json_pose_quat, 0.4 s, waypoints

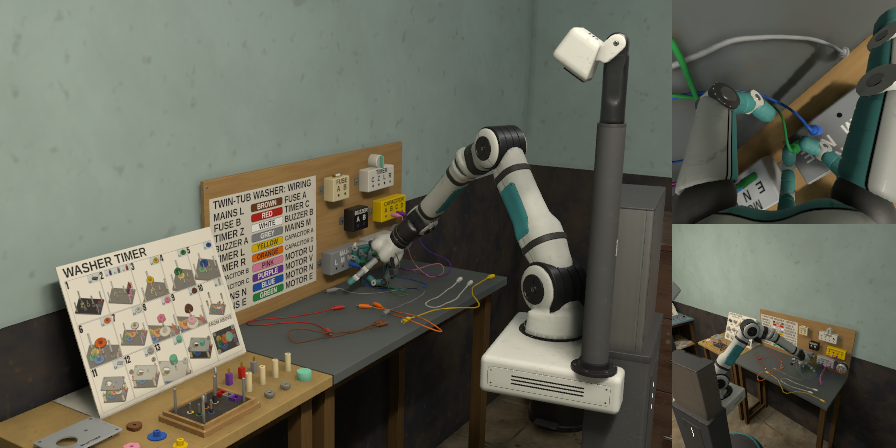R 672 -334 44, 72 -2 -69, 67 -23 71, 46, tips 0 -29 132, 113 -36 129, 10 30 131, -13 30 131, -112 -36 130. Base. Camera -268 1811 721, 42 -88 -22, -90 -43 0
{"arm": {"position": [0.672, -0.334, 0.044], "rotation": [0.250, 0.723, 0.569, 0.302], "gripper": 0.046, "thumb": [0.000, -0.029, 0.132], "index": [0.113, -0.036, 0.129], "middle": [0.010, 0.030, 0.131], "ring": [-0.013, 0.030, 0.131], "little": [-0.112, -0.036, 0.130]}, "base": [0.000, 0.000, 0.000]}

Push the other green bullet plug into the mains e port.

{"arm": {"position": [0.672, -0.334, 0.048], "rotation": [0.253, 0.721, 0.570, 0.302], "gripper": 0.056, "middle": [0.005, 0.039, 0.132], "ring": [-0.003, 0.039, 0.132], "little": [-0.114, -0.037, 0.128]}}
